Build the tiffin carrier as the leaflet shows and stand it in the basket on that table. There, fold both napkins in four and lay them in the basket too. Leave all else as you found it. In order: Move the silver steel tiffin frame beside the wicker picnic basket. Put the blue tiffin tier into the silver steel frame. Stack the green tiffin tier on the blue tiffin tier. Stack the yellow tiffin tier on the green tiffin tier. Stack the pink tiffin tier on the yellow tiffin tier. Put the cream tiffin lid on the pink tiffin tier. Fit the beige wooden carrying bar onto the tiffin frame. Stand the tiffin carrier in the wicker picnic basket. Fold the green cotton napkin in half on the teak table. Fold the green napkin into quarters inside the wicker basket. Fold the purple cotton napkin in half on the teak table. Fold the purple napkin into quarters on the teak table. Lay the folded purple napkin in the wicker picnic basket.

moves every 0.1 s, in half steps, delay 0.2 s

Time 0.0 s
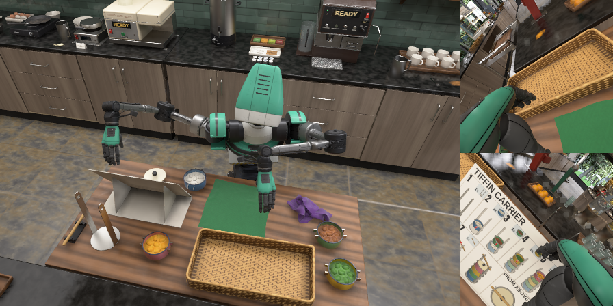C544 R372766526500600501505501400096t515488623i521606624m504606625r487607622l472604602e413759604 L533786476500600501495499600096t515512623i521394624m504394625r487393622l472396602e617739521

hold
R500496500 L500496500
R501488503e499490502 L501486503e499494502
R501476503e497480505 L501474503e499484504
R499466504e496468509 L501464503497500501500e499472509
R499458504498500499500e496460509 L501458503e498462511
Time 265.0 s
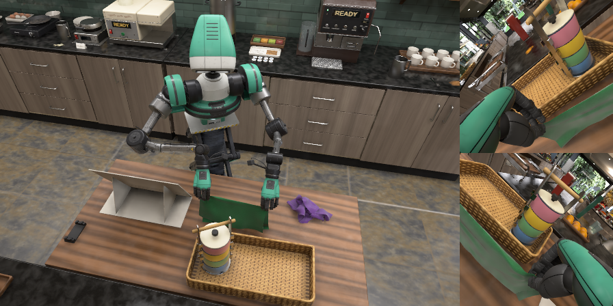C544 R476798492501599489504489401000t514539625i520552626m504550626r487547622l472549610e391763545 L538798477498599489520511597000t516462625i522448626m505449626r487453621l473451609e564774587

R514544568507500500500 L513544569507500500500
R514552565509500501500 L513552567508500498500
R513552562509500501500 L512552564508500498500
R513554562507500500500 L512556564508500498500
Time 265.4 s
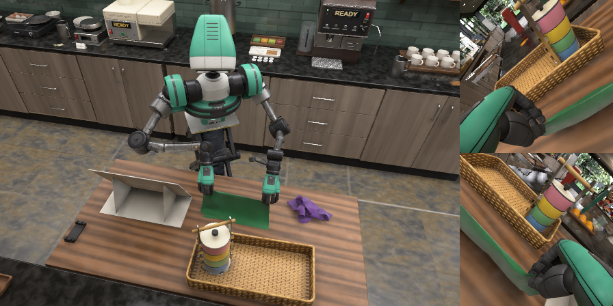C544 R479806507501600494504494400000t514539625i520552626m504550626r487547622l472549610e392767547 L541806492499600493520507598000t516462625i522448626m505449626r487453621l473451609e569781599

R512554564507500500500 L512556564508500498500
R512552564506500502500 L514552565508502498500
R514550565506500502500 L514550565508502498500
R514544565504500501500e515524513 L514544565
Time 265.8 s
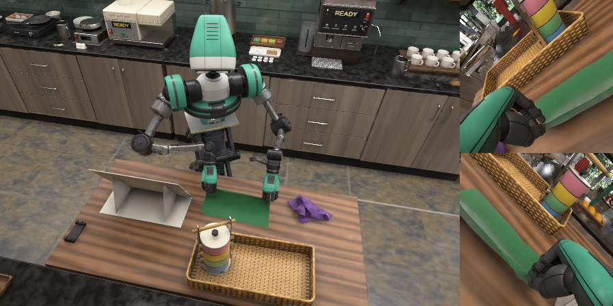C544 R481818520501600499504499400000t514539625i520552626m504550626r487547622l472549610e395773550 L544818505500600498520502598000t516462625i522448626m505449626r487453621l473451609e573786611

R514534565e514522512 L512536564
R511524558e514520512 L511526558
R509520547502500501500 L507518546502500501500
R505510525 L505508525
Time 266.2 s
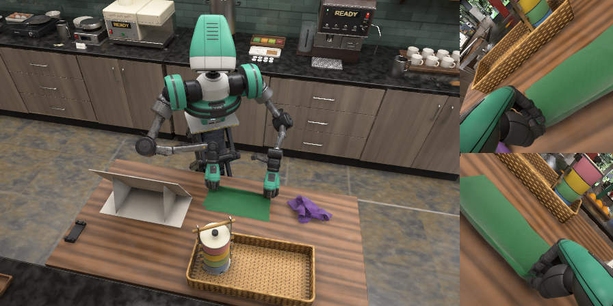C544 R484826533500600501504501400000t514539625i520552626m504550626r487547622l472549610e398778553 L547826519501600501521499598000t516462625i522448626m505449625r487453621l473451609e577787624

R502504508 L502504508
R500500500
hold
hold
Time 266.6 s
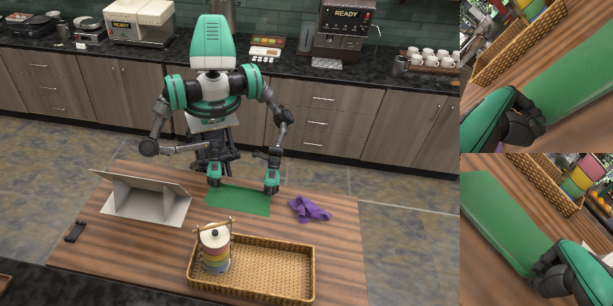C544 R485828538500600502504502400000t514539625i520552626m504550626r487547622l472549610e399780554 L548828524500600501520499598000t516462625i522448626m505449625r487453621l473451609e578786627

Rt503523491 Li498511495
Rt503515494i501493497m501499497r500505501l499505500 Lt501486494i498505497m500500498r500495501l499495501
Rt502499498i501506500m500511500r500511500l499512501 Lt500501499i499492500m499490500r500489501l498484501
Rt501488500i501515501m500514500r499519500l500518500 Lt500512500i499485500m499484500r499481500l498480501
Rt501484500i500515499m500514499r500515500 Lt500515501i500485500m500485500r500486500l500487499
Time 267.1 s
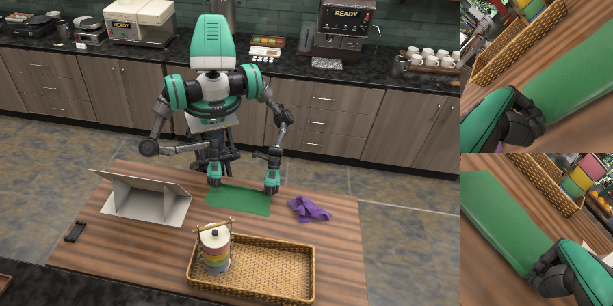C544 R485828538500600502504502400000t514539625i521553626m504552626r487549622l472552610e399780554 L548828524500600502520498598000t515461624i522447625m504448625r487451622l472449610e578786627

Rt500487501i500512499m500510499r501509500l501506499 Lr501491499l501494499
Rt500495500i500505499r501505500l501505499 Lt500505500i500496500r501495500l502496499
Lt500501500
hold
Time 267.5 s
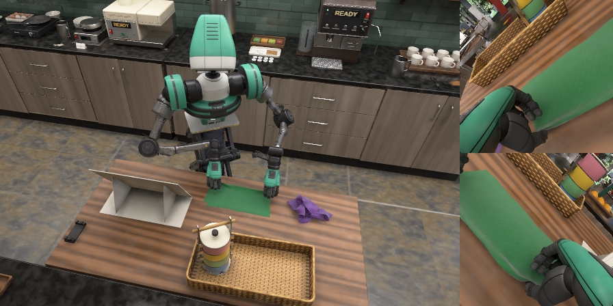C544 R485828538500600502504502400027t515525624i521568625m504567625r488566622l472567609e399779554 L548828523500600502520498598027t515474624i521432625m504432625r487434621l472432610e578786627

Lr500499500
hold
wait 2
R500478500 L500478500
R500456500 L500456500
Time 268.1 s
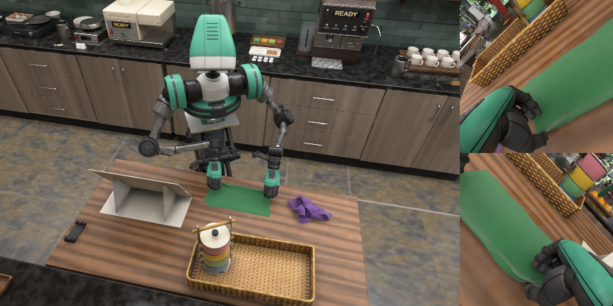C544 R485828538500600502504502400029t515525624i521569625m504569625r488569622l473570609e399779554 L548828523500600502520498598028t515475624i521431625m504431625r488431622l473429609e578786627

R500438500 L500438500
R500432500 L499432502
R502438501e506484480 L500438500
R500454500e507486486 L500454500
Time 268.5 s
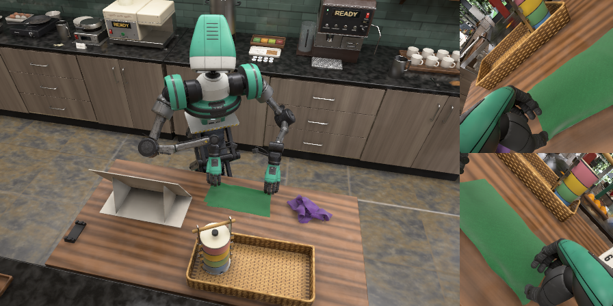C544 R485817538500600502504502400029t515525624i521569625m504569625r488569622l473570609e400778551 L548817524500600501520499598028t515475624i521431625m504431625r488431622l473429609e580784625

R500476500500500500500e503494492 L500474500
hold
hold
R500498500
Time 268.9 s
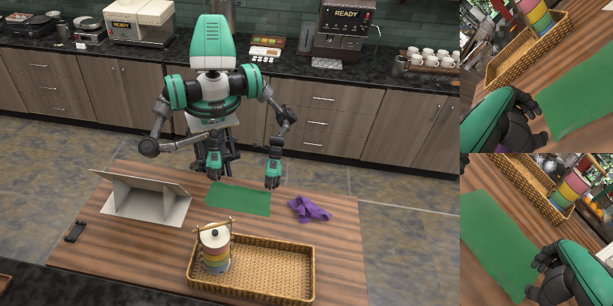C544 R485811538500600502504502400029t515525624i521569625m504569625r488569622l473570609e401776549 L548811524500600502520498598028t515475624i521431625m504431625r488431622l473429609e581783623

hold
Lt499504501i499495501m500504498r500501499
Lt500515502i498483502m500516487r501512493l501505499
Lt500528500i496471500m501525467r501524477l505523488
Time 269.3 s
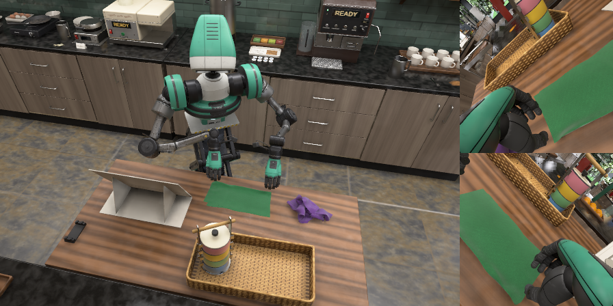C544 R485810538500600502504502400029t515525624i521569625m504569625r488569622l473570609e401776549 L548810524500600502520498598029t515476625i521430626m504432625r488432621l473429609e581783623

Lt500532498i495470497m502519461r502527458l507532469
Lt500524497i496480496m502508466r500515455l504524458
Lm501501482l500508466
Lr501500490l500500480
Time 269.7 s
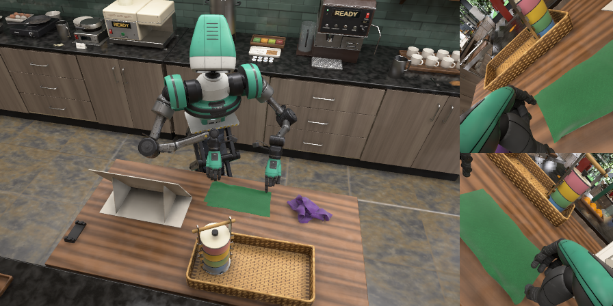C544 R485810538500600502504502400029t515525624i521569625m504569625r488569622l473570609e401776549 L548810524500600502520498598066t515508624i516397625m506456583r489461580l479461580e581783623

Lm500500497r501500498l501500496
Lr500500497l501500497
Lr500500498
Rt500497501i500504501m500497499r500500499 Lr500500498l500500498
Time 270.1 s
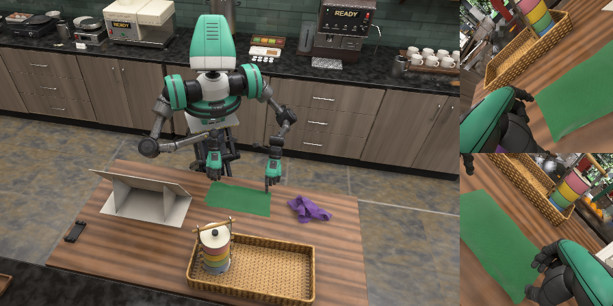C544 R485810538500600502504502400029t515525624i521569625m504569625r488569622l473570609e401776549 L548810524500600502520498598072t515512623i515394624m506456575r490460568l479461562e581783623

Rt499486502i498516502m501484488r500491495l501496499 Ll500500499
Rt500473501i496528501m502476471r502474476l505479490
Rt500468498i495528498m502479460r502473460l507468471
Rt501476497i496521496m501491467r503483455l505475456
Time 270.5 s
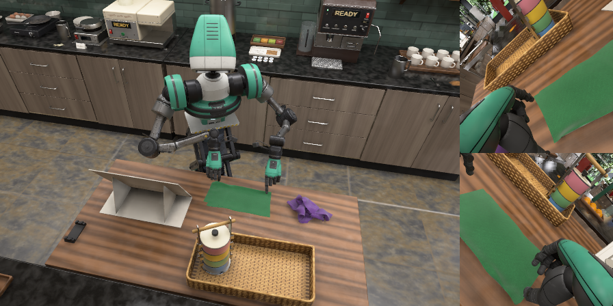C544 R485810538500600502504502400042t515512626i519585628m505553612r487557614l474563607e401776549 L548810524500600502520498598072t515512623i515394624m506456575r490460566l479461560e581783623

Rt500487497m501499479r501497472l501491465
Rm500500490r500500488l500500480
Rm500500495r500500494l501500495
Rl501500497
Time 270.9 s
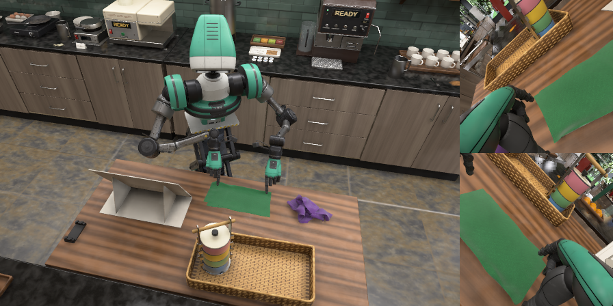C544 R485810538500600502504502400071t515488623i515605624m506544576r490540570l478539563e401776549 L548810524500600502520498598072t515512623i515394624m506456575r490460566l479461560e581783623

Rr500500498
R505502489501494498500t500505501i500495501r500500499 L497500498499494502500t500490502i500511502
R514504469503482495500t500510502i500490502 L491504492498482503500t500484502i500517502
R525508442505468493500t500512501i500489501 L486508485497468508500t500484501i500516501
